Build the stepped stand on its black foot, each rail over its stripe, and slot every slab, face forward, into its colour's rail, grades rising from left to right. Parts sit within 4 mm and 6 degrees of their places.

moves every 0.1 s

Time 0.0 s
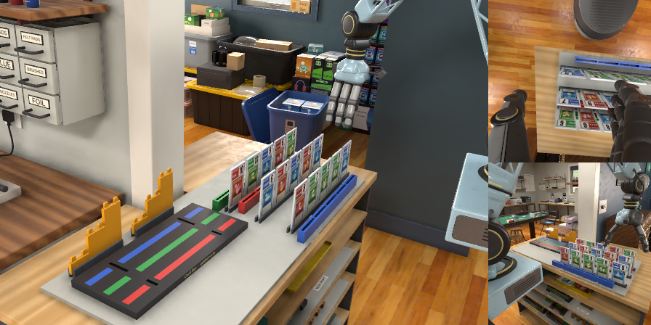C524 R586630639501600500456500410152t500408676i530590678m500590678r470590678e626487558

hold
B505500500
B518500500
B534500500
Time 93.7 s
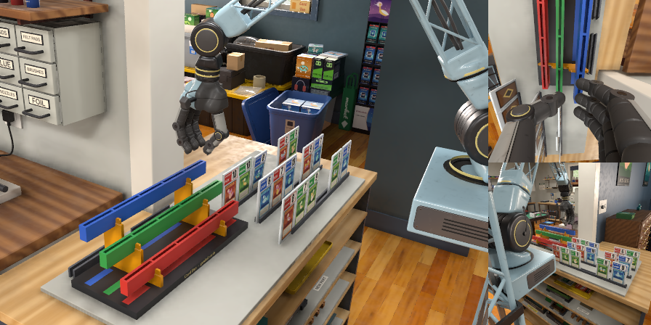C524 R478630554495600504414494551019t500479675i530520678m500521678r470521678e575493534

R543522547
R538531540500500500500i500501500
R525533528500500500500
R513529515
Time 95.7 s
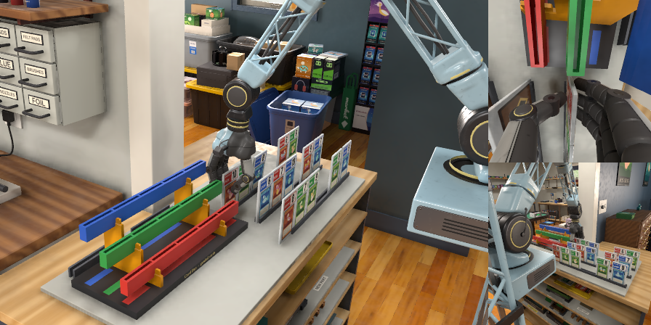C524 R495667571494600504414493551007t500484675i530514678m500514678r470514678e564504547

Rt500504500i500495500m500495500r500495500
Rt500504500i500495500m500495500r500495500
Rt500501500i500499500m500499500r500499500
Rt500512494i500494497m500494497r500494497
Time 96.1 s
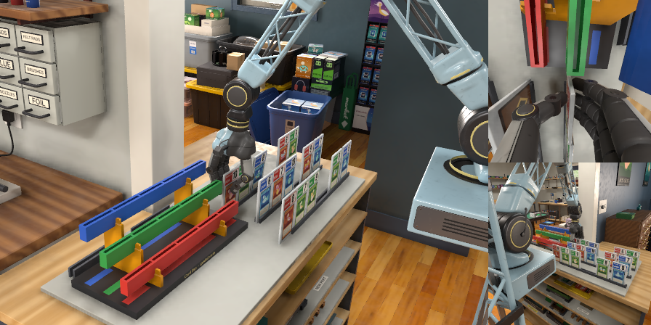C524 R495667571494600504414493551003t500485676i530511678m500511679r470511679e564504547

Rt500523488i500489494m500488494r500488494
Rt500529483i500485492m500484492r500484492
Rt500528484i500486493m500485493r500485493
Ri500486494
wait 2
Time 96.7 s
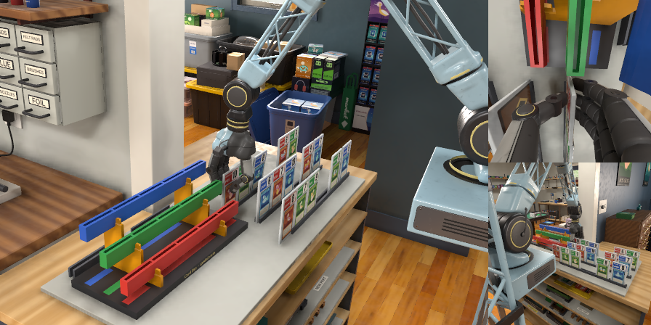C524 R495667571494600504414493551000t500487675i530510677m500510677r470510677e564504547

R501488500
R501475500
R501457500
R500445499
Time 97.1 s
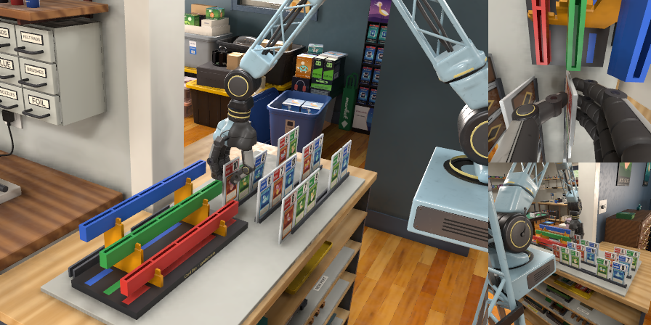C524 R495658571494600504414493551000t500487675i530510677m500510677r470510677e570499545

R500436495
R500435489
R500444476
R500458463
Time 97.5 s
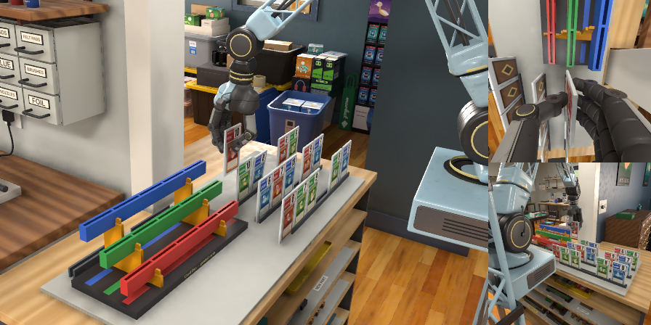C524 R495632567493600504414492551000t500487675i530510677m500510677r470510677e585488538

R500481451
R500503448500501499500
R500527458
R499541472
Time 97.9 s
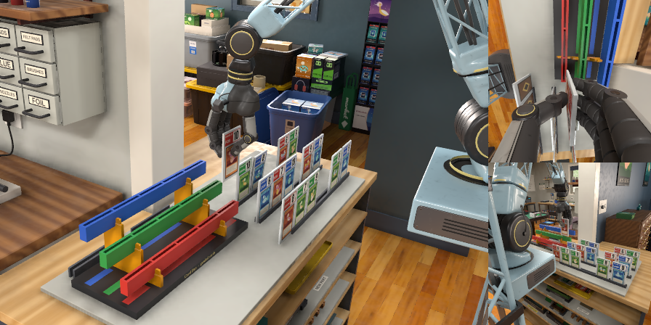C524 R494631547494600504415493552000t500487675i530510677m500510677r470510677e586486530

R500540487499500500500
R500530495
R501517499
R501509500
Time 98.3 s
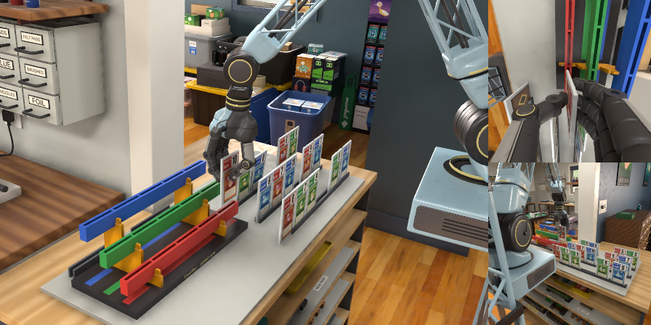C524 R494644543494600504415493552000t500487675i530510677m500510677r470510677e578491530

R500504500
R500502500
hold
hold
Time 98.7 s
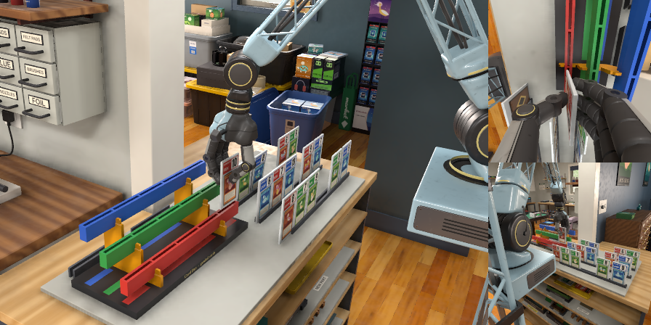C524 R494646543494600503415493552000t500487675i530510677m500510677r470510677e577491530

hold
R500501500501500501500
R498502498502499501500
R498503497502499501500
R498504499
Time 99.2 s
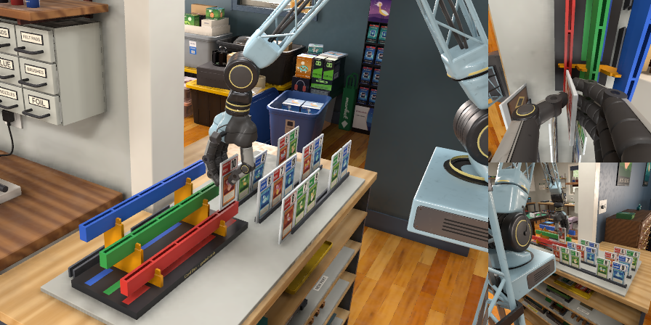C524 R494646542493600505414491551000t500487675i530510677m500510677r470510677e577492529

R500505501
R500505501
R500505500
R500505500
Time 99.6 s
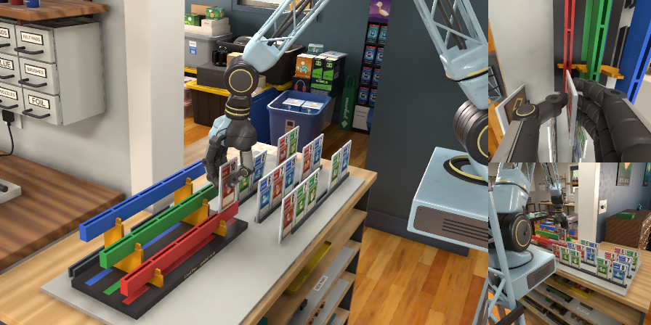C524 R493649542493600506414491551000t500487675i530510677m500510677r470510677e575493529

R500505500
R500505500
R500506500
R500506500
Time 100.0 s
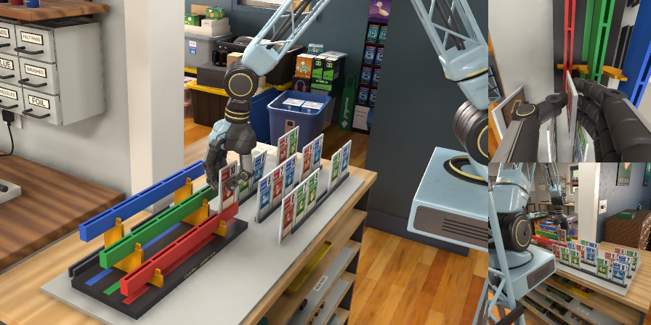C524 R493651542493600506414491551000t500487675i530510677m500510677r470510677e574494529

R500505500
R501504500
R501503501
R500502501
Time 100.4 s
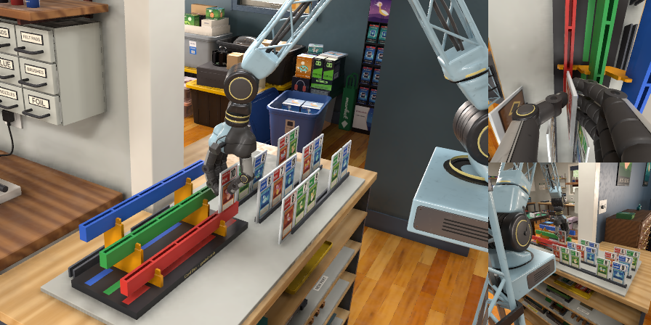C524 R494653543493600506414491551000t500487675i530510677m500510677r470510677e573494529

hold
hold
R500500500
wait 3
Rt500517492i500491496m500491496r500490496
Rt500503499i500498500m500498500r500498500
Rt500499500i500501500m500501500r500501500
hold
Rt500500499i500501499m500501499r500501499
Rt500500499
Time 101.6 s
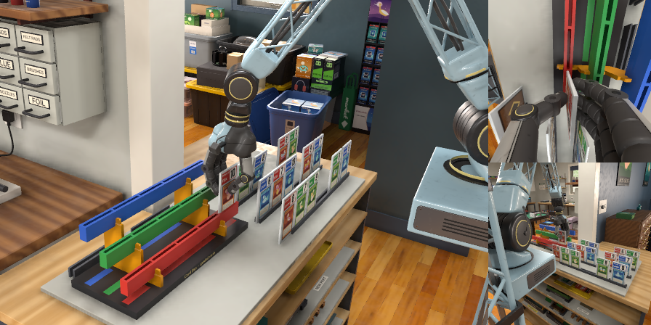C524 R494653543493600506414491551004t500485675i530512677m500512677r470512677e573494529

Rt500497500i500503500m500503500r500503500
Ri500504500m500504500r500504500
Rt500497500i500503500m500503500r500502500
Rt500498500i500503500m500503500r500503500
Rt500499501i500502501
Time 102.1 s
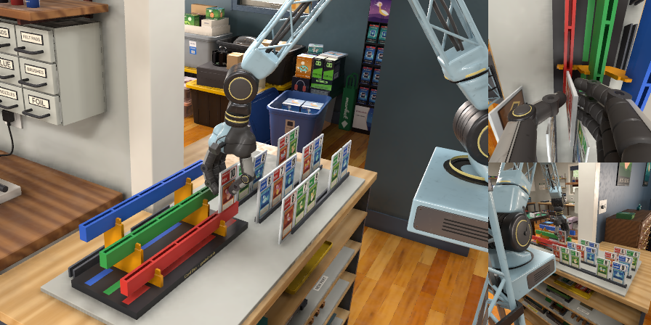C524 R494653543493600506414491551011t500482675i530516677m500516677r470516678e573494529

Rt500499501
Rt500499501
hold
hold
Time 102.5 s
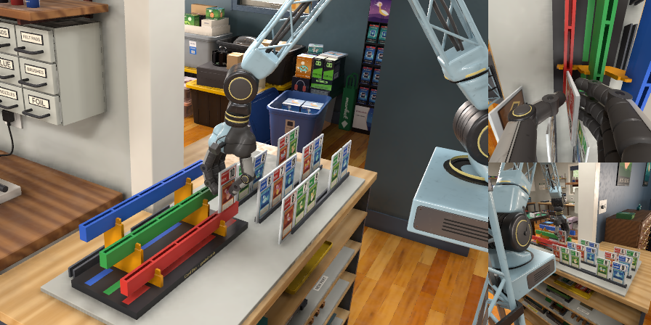C524 R493653543493600506414491551013t500481676i530517678m500517678r470517678e573494529

hold
hold
hold
R500489500t500497500i500503500m500503501r500503501
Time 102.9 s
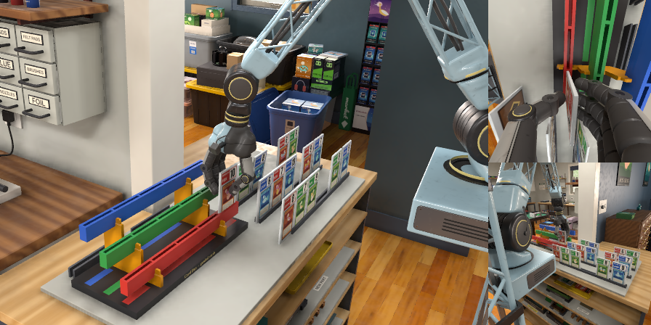C524 R493653543493600506414491551013t500481676i530517678m500517678r470517678e573494529

R501477500t500496500i500504500m500504501r500504501
R502461501t500496500r500504500
R504452505
R512452518
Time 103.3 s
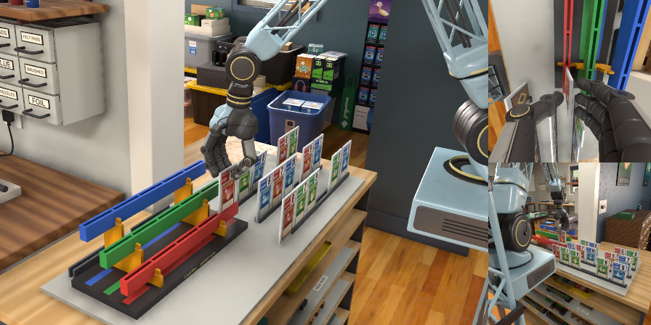C524 R494639543492600506414490551020t500477676i530521678m500521678r470521678e583488528

R523460533
R532473546
R537483553
R539492556499500499500
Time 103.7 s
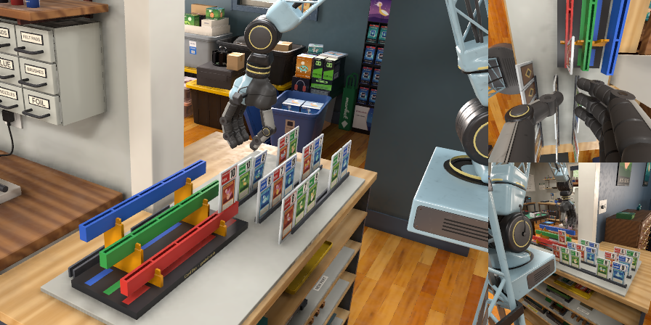C524 R507626560492600505414490551021t500476676i530521678m500521678r470522678e598482533

R539496557
R539499557
R539501556
R539502557
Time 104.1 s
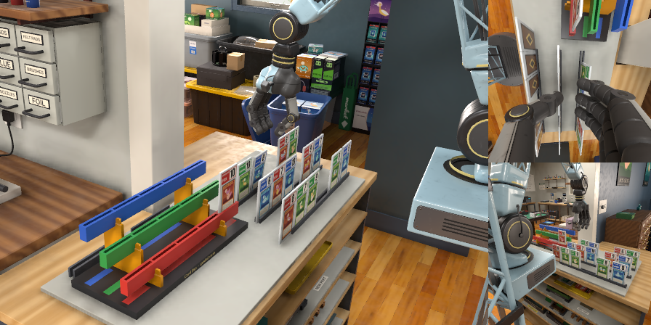C524 R524625584492600504414491551021t500476676i530521678m500521678r470522678e606479539

R540504557500499499500
R539507556
R539509556
R538514555
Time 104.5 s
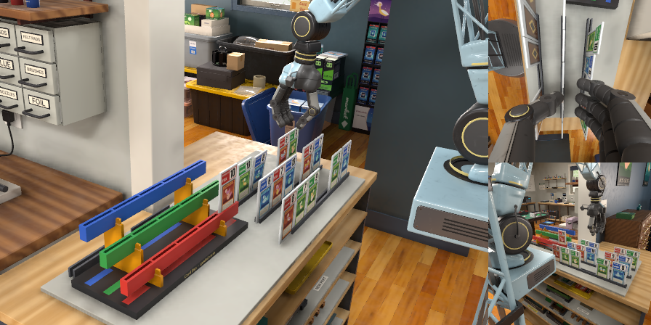C524 R541627607493600503414492550021t500476676i530521678m500521678r470522678e610480546

R537520553500500499500
R531531545
R524537535
R514534520
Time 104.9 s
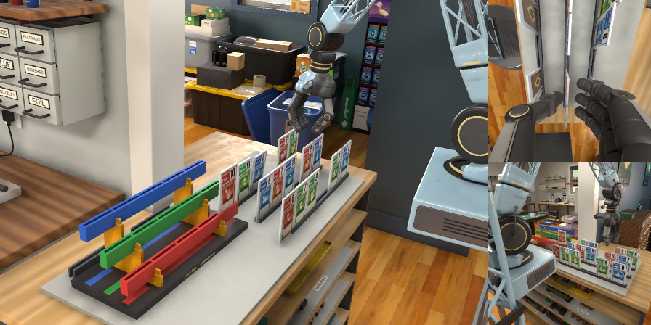C524 R555639626494600502414493550021t500476676i530521678m500521678r470522678e606485560

R506526508
R501516501
R499508499
R499502499501500500500
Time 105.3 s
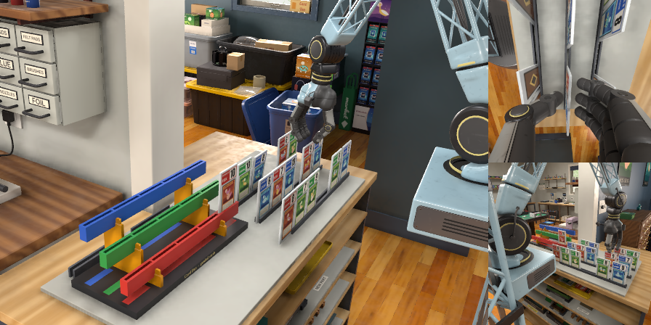C524 R557647628494600503414493550021t500476676i530521678m500521678r470522678e603488565

hold
hold
hold
R500511501
